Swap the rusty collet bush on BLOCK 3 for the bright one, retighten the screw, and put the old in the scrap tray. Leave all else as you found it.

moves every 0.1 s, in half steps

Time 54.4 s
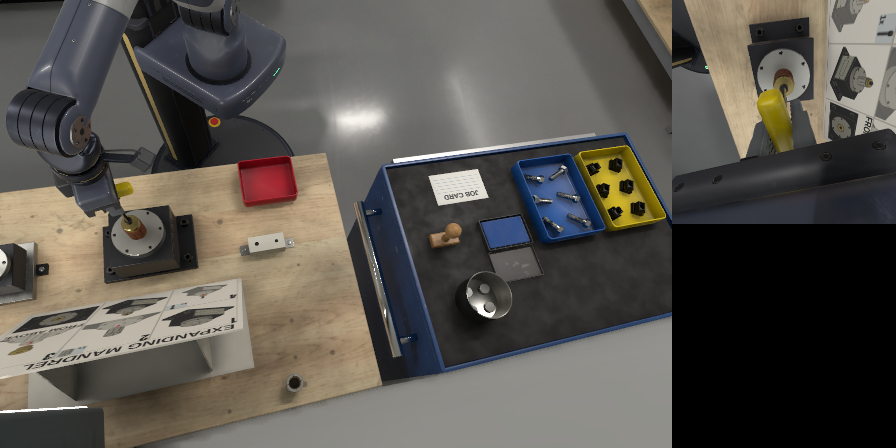C566 R429677327500600500550500413017e445595407

R502500500500398500500
R502500500502398500500
R502500500502396500500
R502500502500400500500
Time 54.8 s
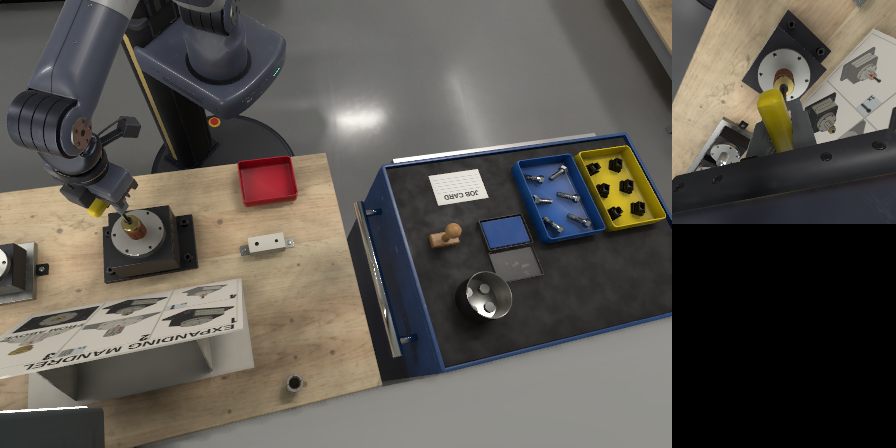C566 R429677327499600500596501472017e445595407

R502500502500396500500
R500500502500396500500
R500500502502398500500
R500500502502406500500
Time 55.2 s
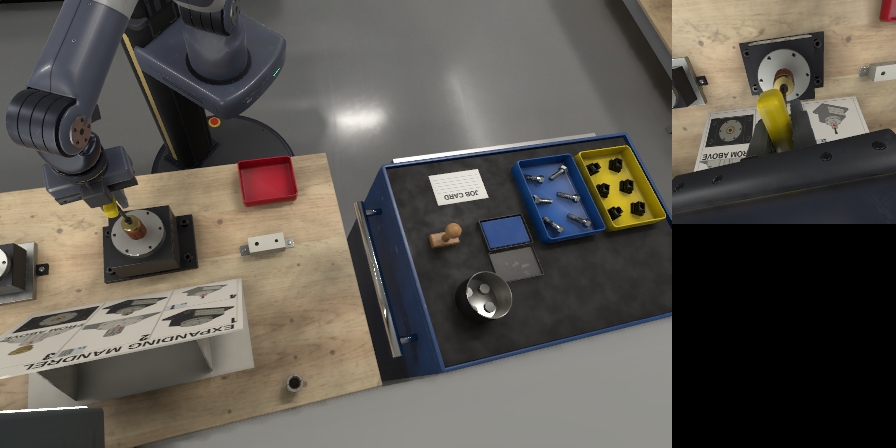C566 R429677327500600500588500547017e445595407

R502496502
R502490502500498500500
R500480502500512500500
R500476502500512500500
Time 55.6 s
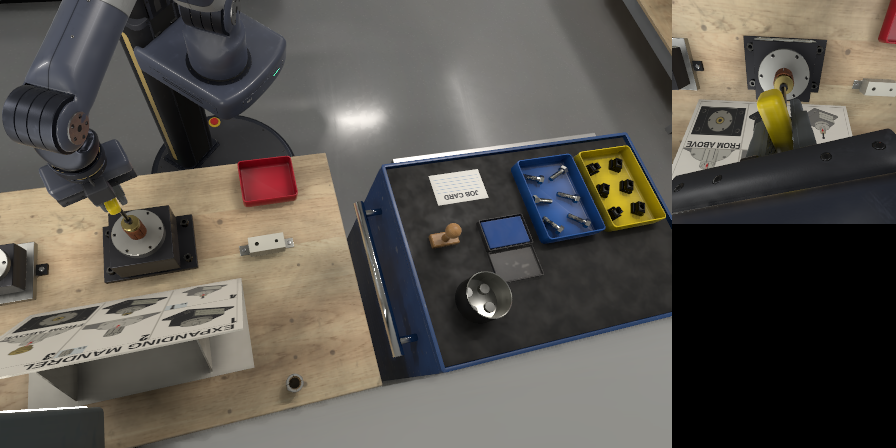C566 R429674327500600500585500553017e445595407

R500484502500544500500
R500494502500582500500
R500500500500602500500
R500500500498604498500
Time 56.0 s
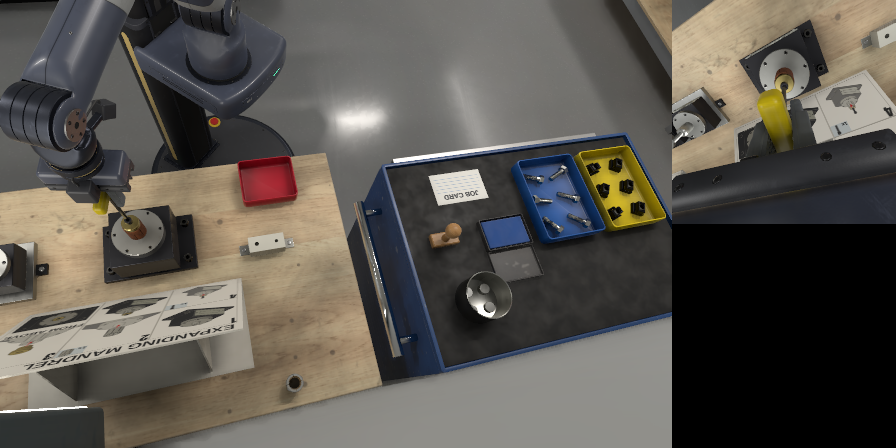C566 R429673327500600500600500495017e445595408

R500498500498604498500
R500498502500602500500
R502500502500604500500
R502500502500602500500
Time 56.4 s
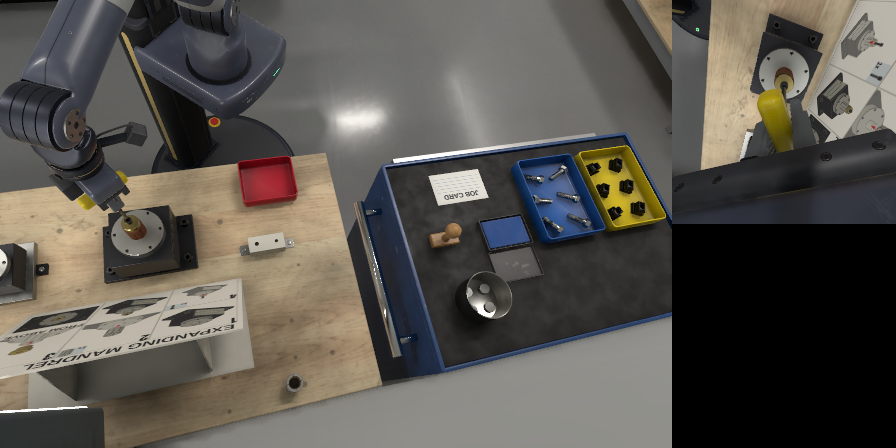C566 R429673327500600500568500426017e445595408

R500498502500604500500
R500498500498604500500
R500498500498606500500
R502498502500606498500
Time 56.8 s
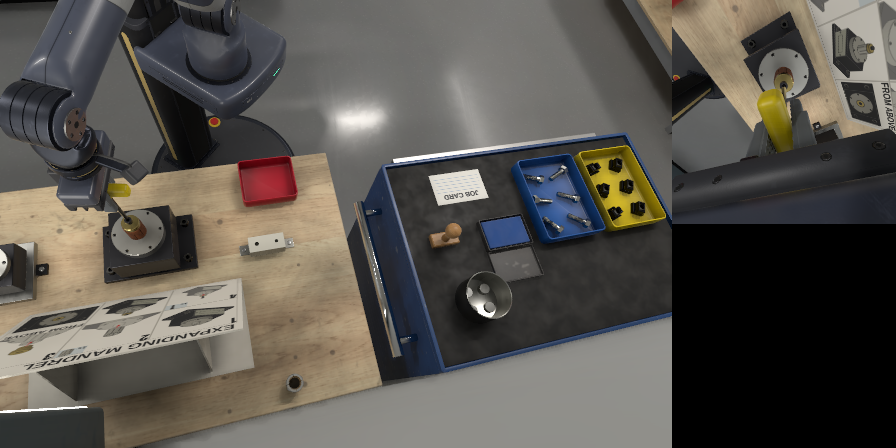C566 R429673327500600500495500400017e445594408

R500500502500604498500
R500500502500604500500
R500498502500604500500
R502498500498596500500
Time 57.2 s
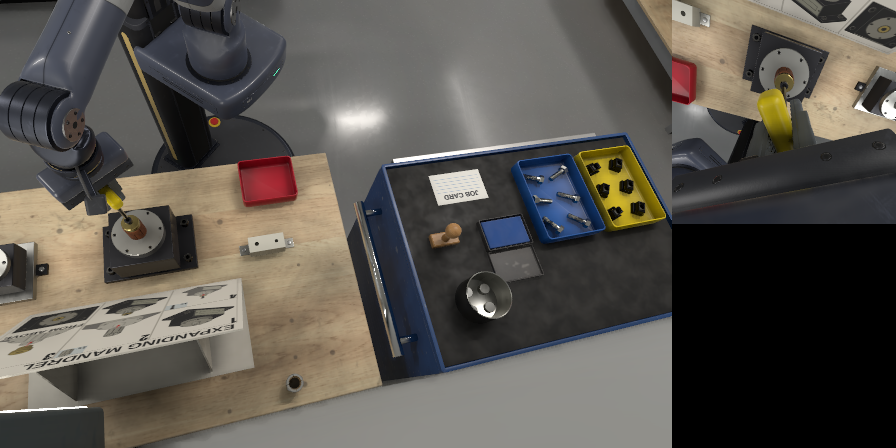C566 R429673327500600500426500432017e445595408

R502498500498558500500
R502498502500522500500
R500498502
hold
R500500500
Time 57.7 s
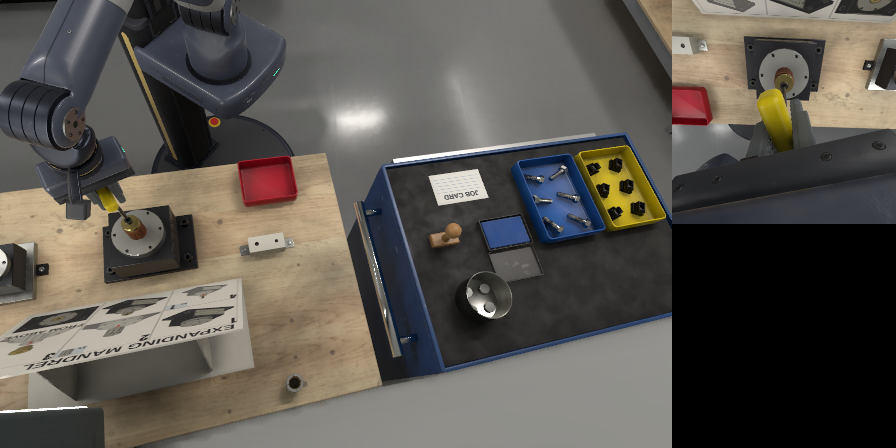C566 R429673327500600500415500447017e445594408

R500506502
R500512502
R500512502
R500510500
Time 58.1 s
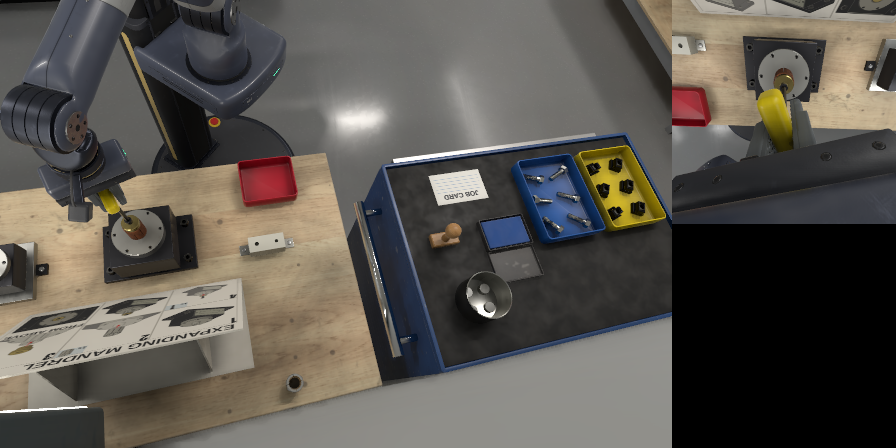C566 R429675327500600500416500447017e445595408

R500508500
R502506502
hold
hold
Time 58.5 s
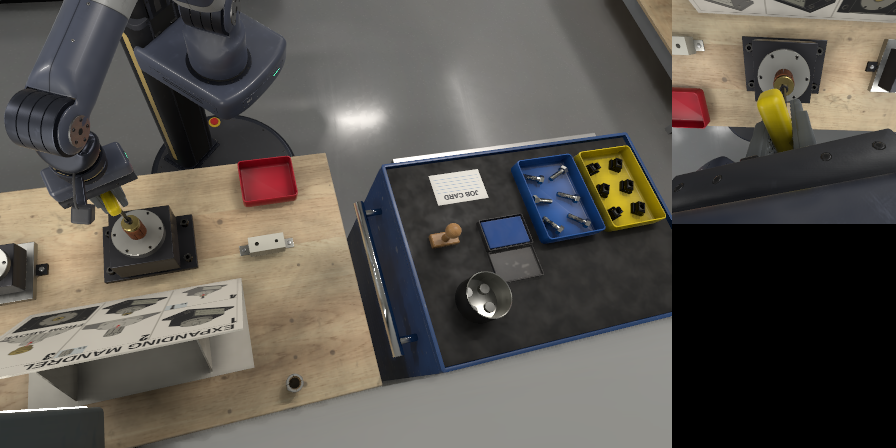C566 R429677327500600500416500446017e445595407

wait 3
R502500502
hold
hold
R502500500500456500500
R502500500502412500500
R502500502502394500500
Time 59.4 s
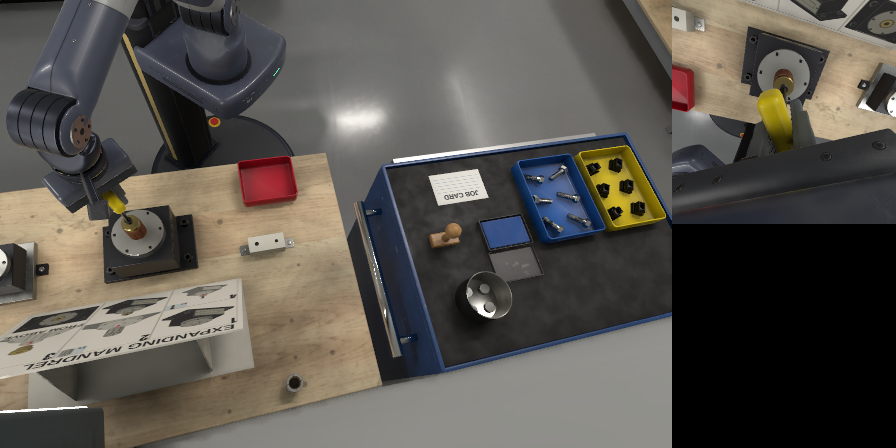C566 R429677327499600500437500423017e445595407

R502500502500394500500
R502500502500396498500
R502500502502394498500
R502500502502396500500
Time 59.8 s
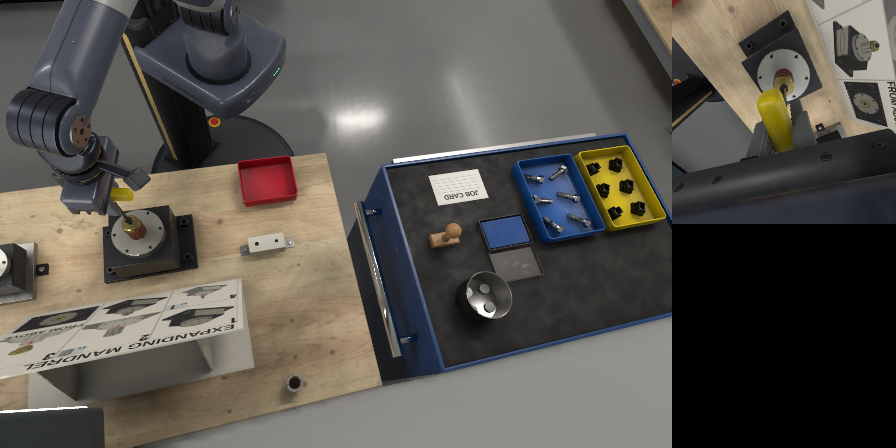C566 R429677327500600500512500401017e445595407

R502500502500396500500
R502500502502394500500
R502500502502396500500
R502500502502396500500
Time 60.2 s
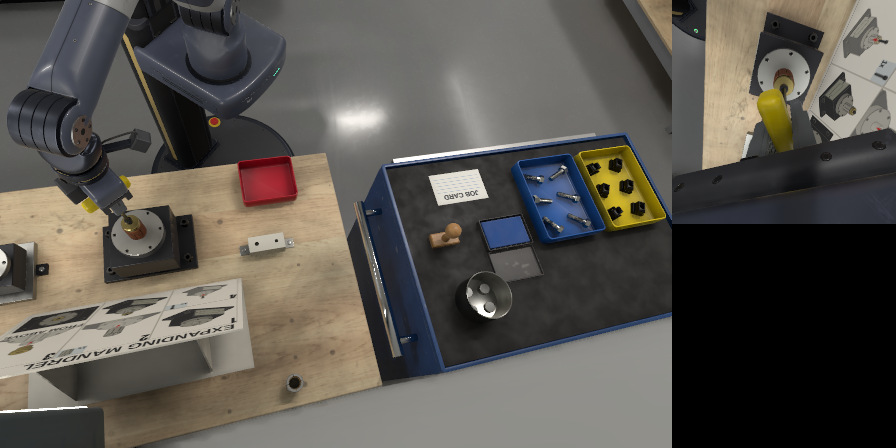C566 R429677327499600500579500439017e445595407

R502500502502396498500
R500500502502394498500
R502500502502396500500
R502500502500396500500
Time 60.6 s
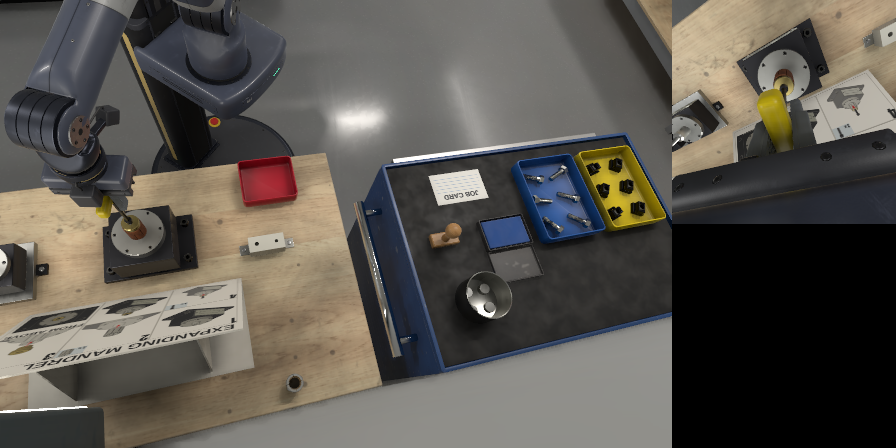C566 R429677327500600500599500514017e445595407

R502500502500396500500
R500500502500394500500
R500500502500394500500
R500500502500396502500
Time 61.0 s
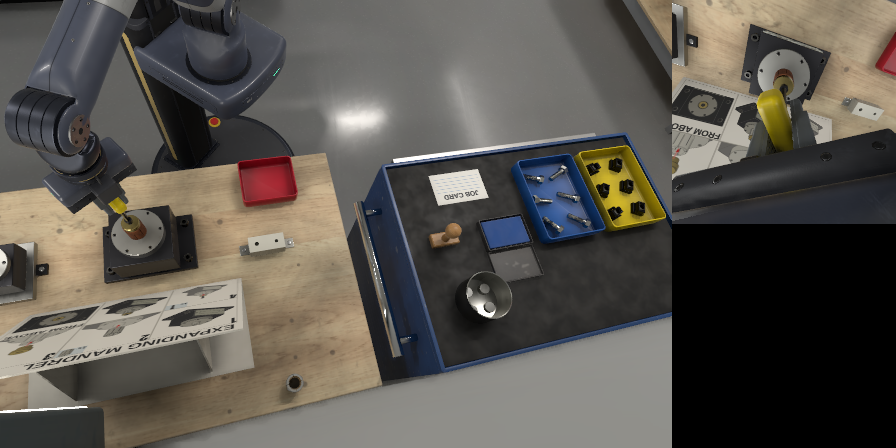C566 R429677327500600500560500580017e445595407

R500500502500396502500
R502500502502396502500
R500500500502396500500
R500500502500394500500
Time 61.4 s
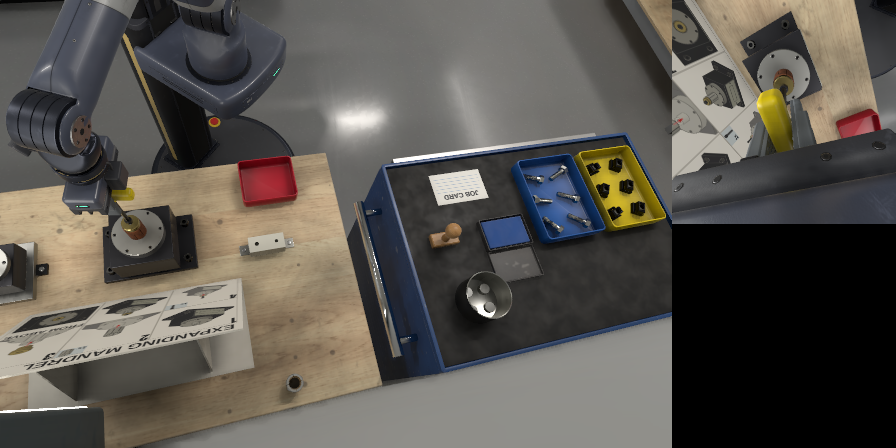C566 R429677327500600500485500599017e445595407

R500500502500396500500
R502500502500396502500
R502500500500402500500
R500500500500438500500
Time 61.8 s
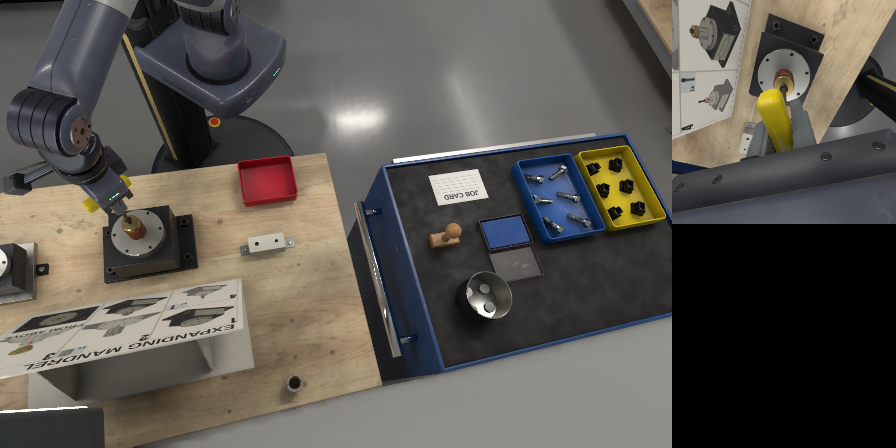C566 R429677327500600500420500560017e445595407

R500500502500478500500
hold
hold
R500498500500506500500
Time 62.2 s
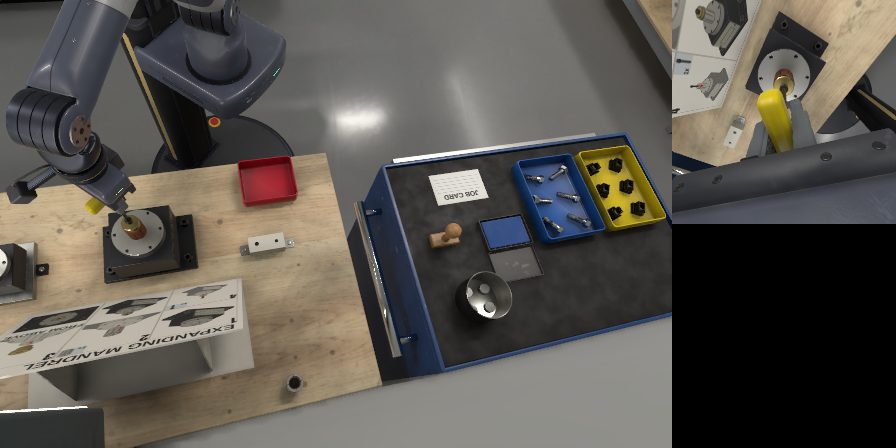C566 R429677327500600500415500552017e445595407

R502494500500510500500
R504480502500508500500
R510468503
R538474504500496500500
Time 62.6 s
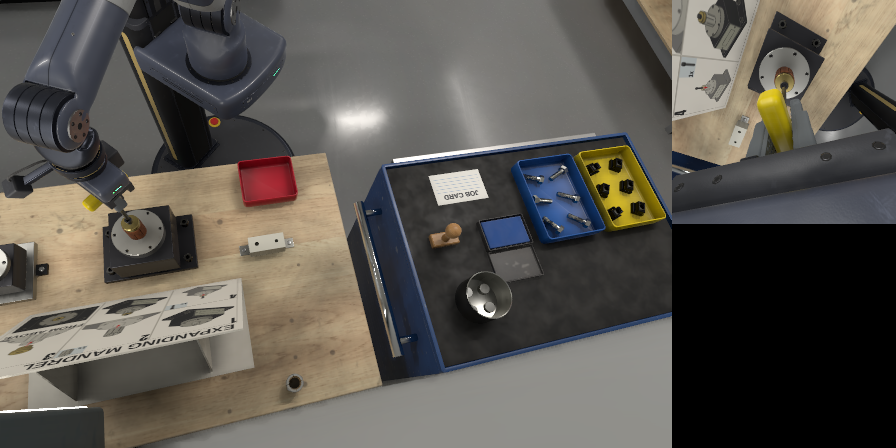C566 R430673328500600500418500557017e446594408

R570488506500492500500
R596494509500490500500
R606496510500488500500
R612500510500486500500
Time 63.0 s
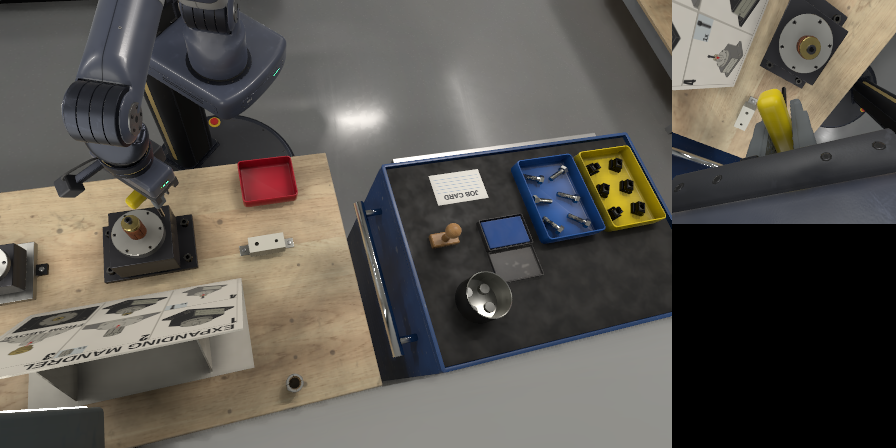C566 R448671329499600500414499550017e452593411

R610506508500486498500
R608518510500488498500
R606530510500488498500
R600544507500486498500
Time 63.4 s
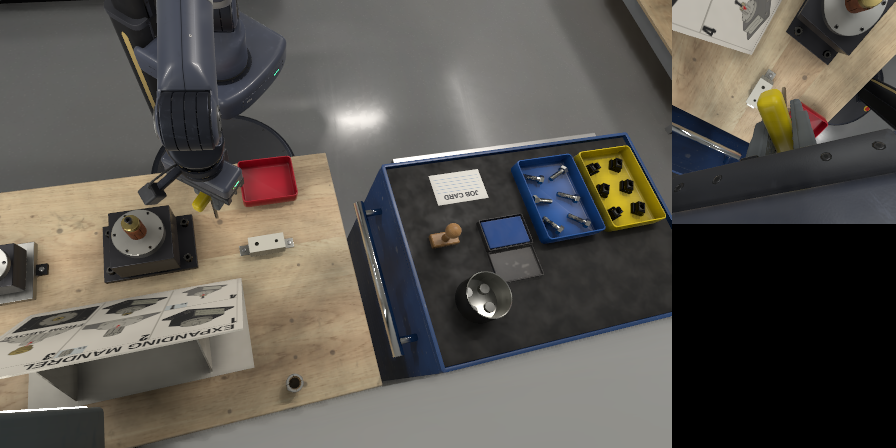C566 R472675331500600500409500542017e460593411

R594554507500486500500
R586560509500488500500
R580564508500490498500
R560562505500492498500
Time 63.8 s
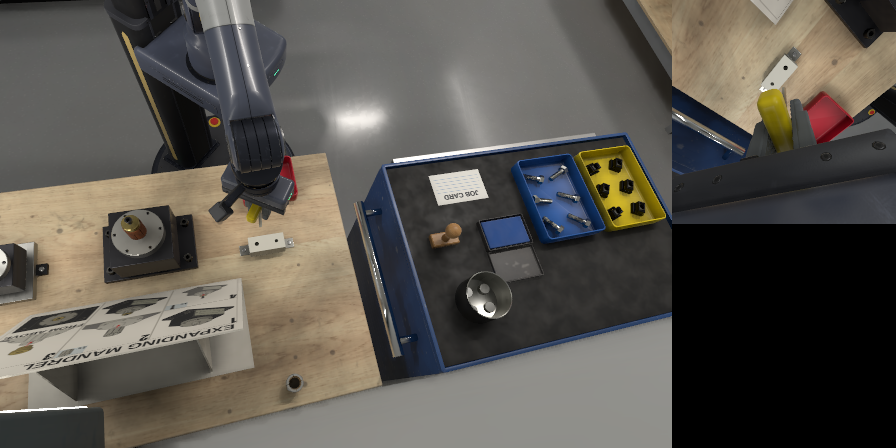C566 R491688333499600501406499533017e468596406

R540556504498494498500
R522552503498496500500
R510552503
R504544500
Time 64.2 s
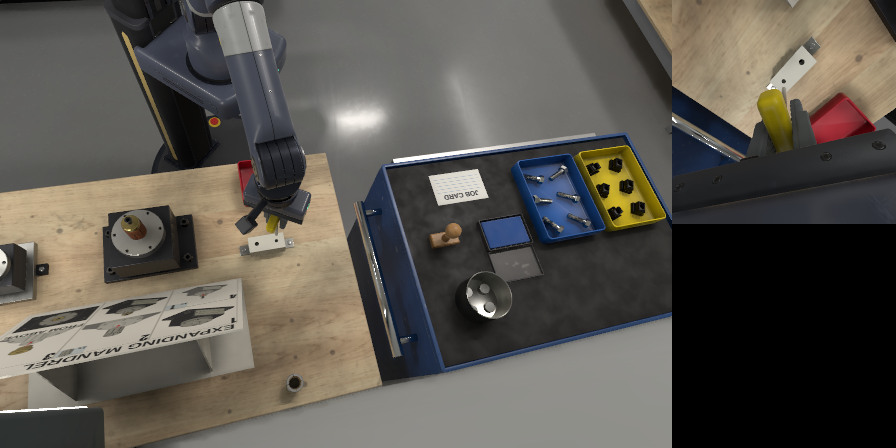C566 R497700333499600500405499530017e472600402

R500532500
R500518502
hold
hold
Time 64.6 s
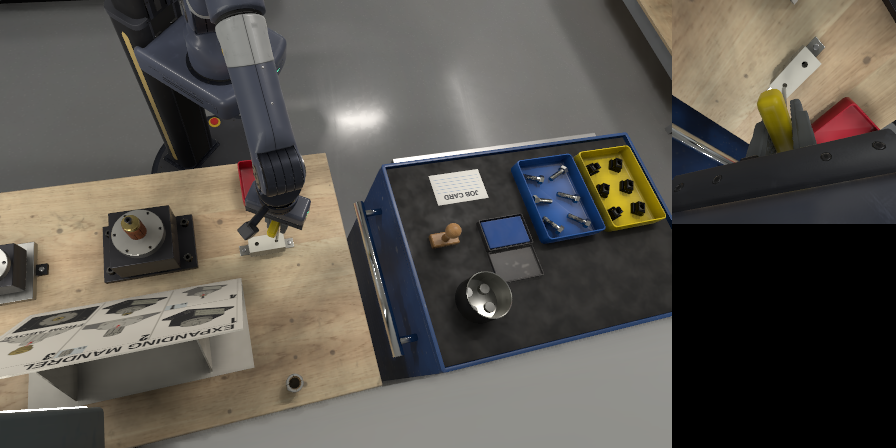C566 R497705333500600500405500530017e473601400

hold
R498498500
hold
R496498500
R496498500
hold
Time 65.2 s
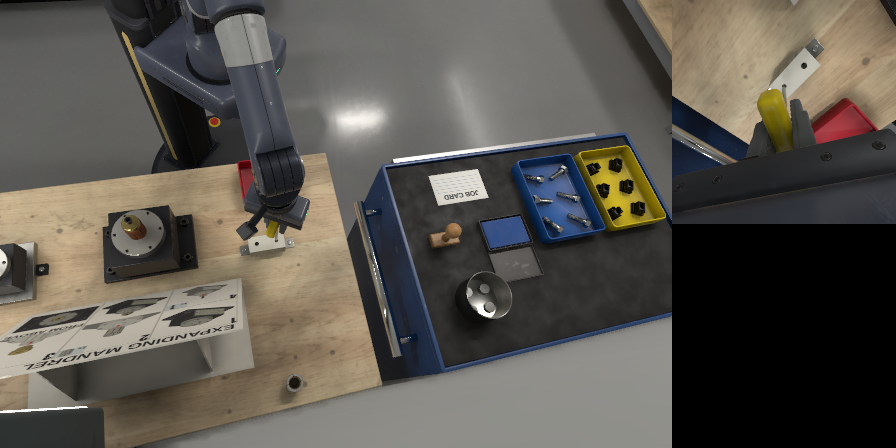C566 R497705333500600500405500530017e472601400

hold
R500508502
R500516504
R500516504
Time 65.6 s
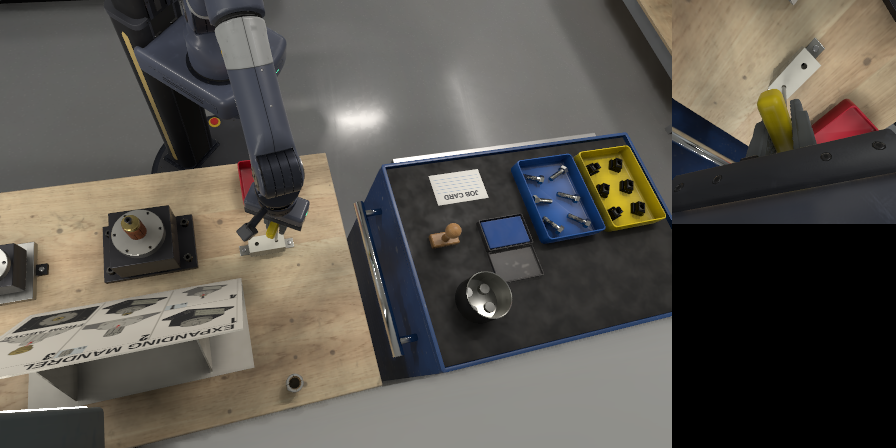C566 R497707333499600500405499530017e473602399

R500512502
R500508502
R498506502
R498506502
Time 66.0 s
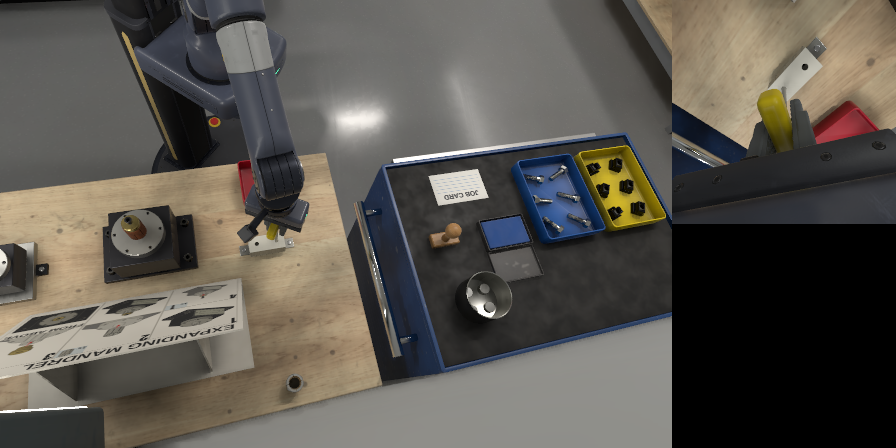C566 R497709333500600500405500530017e473602398

R500506502
hold
hold
hold
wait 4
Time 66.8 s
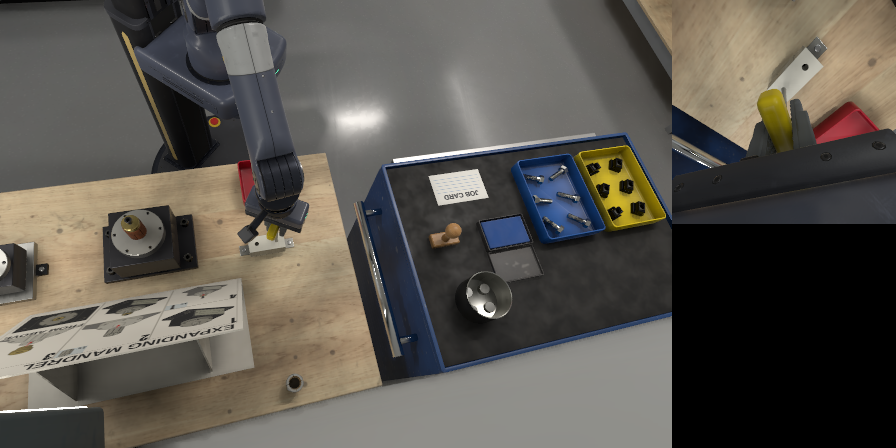C566 R497710333500600500405500530017e473603398

R500512502
R500524502
R500528502
R498522502500500500519
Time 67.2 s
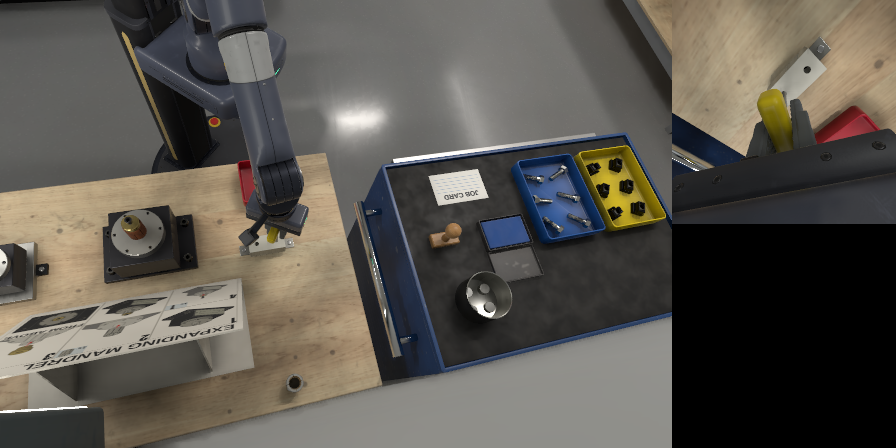C566 R497715333500600500405500530018e474604396

R498512502
hold
R500500500
hold
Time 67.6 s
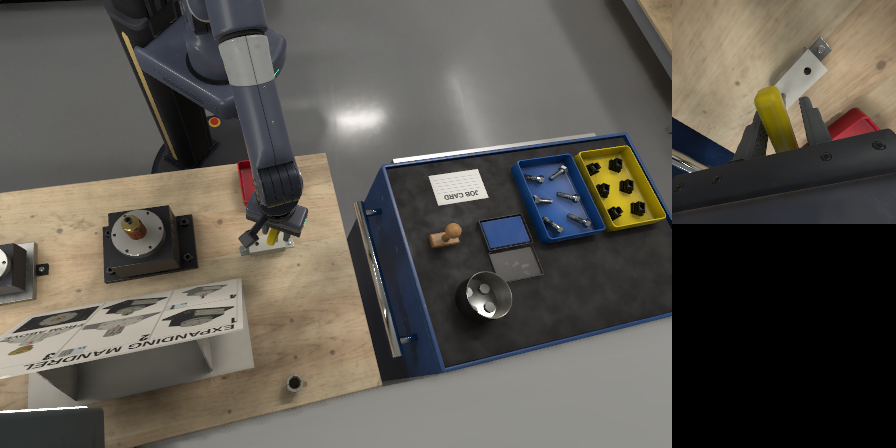C566 R497716333499600500405499530036e474605395

hold
hold
hold
hold
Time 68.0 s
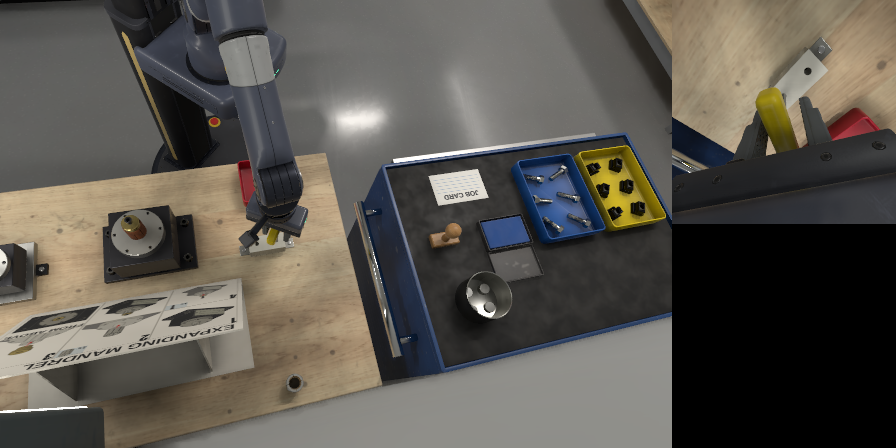C566 R497716333499600500405499530036e474605395

R500476502
R500452502
R498430502
R492420500
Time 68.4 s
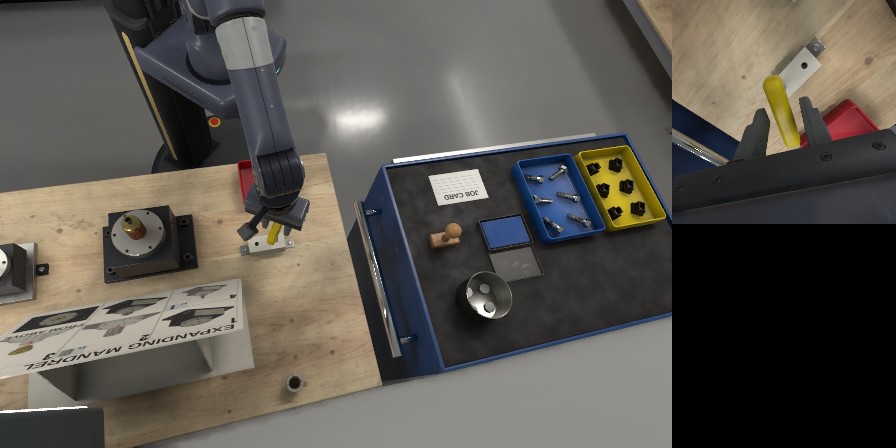C566 R497705333500600500405500530036e473602399

R468432498496508508500
R440452495489516519504
R422468492487520523500
R414474489483520525505
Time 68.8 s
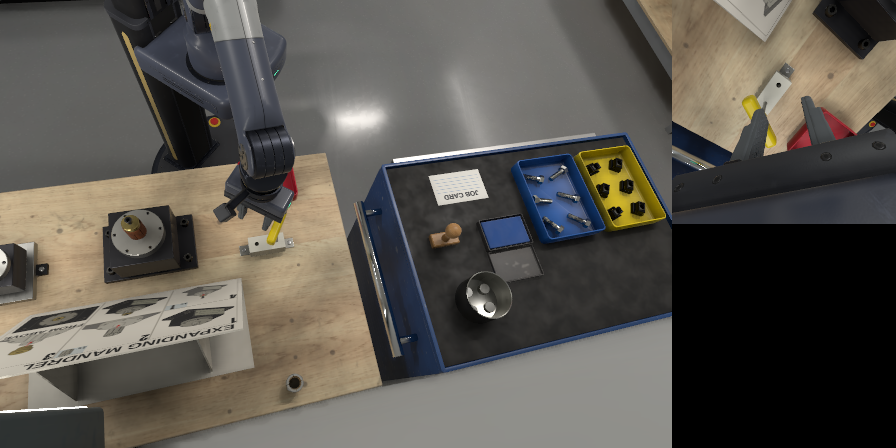C566 R483695332486599492409490541043e469597405

R410476489481520527500
R410478491479520527500
R410478491477520525500
R412480493477518525505
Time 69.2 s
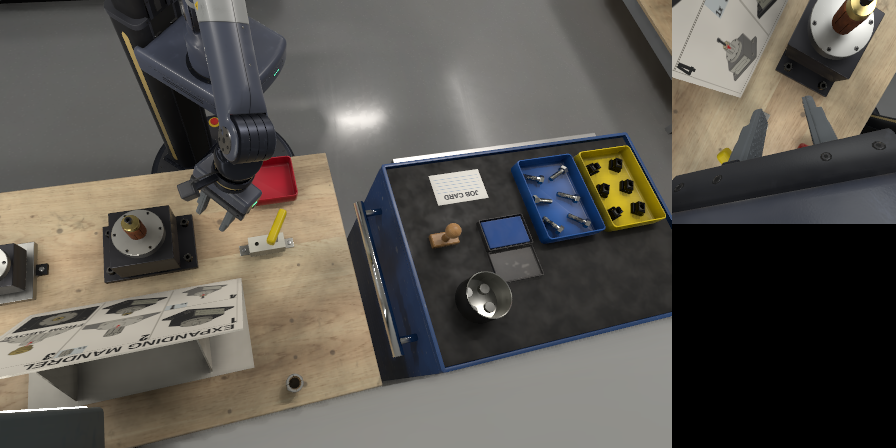C566 R464691329466592480419482556047e465594410

R412480493473514525500
R416484493471512522503
R416486493469510520500
R422488496469508520504
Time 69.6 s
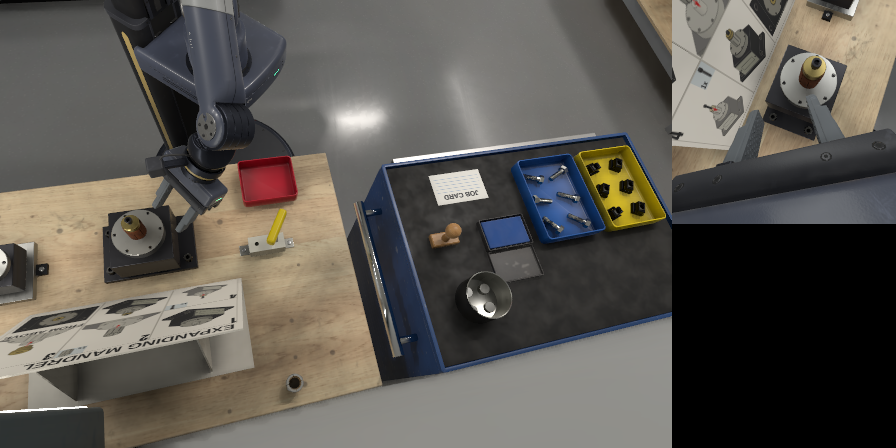C566 R446687328450579465427484567054e462591414

R428492498467504518500
R434498500465500514504
R448504505468496508500
R463510510472492504500
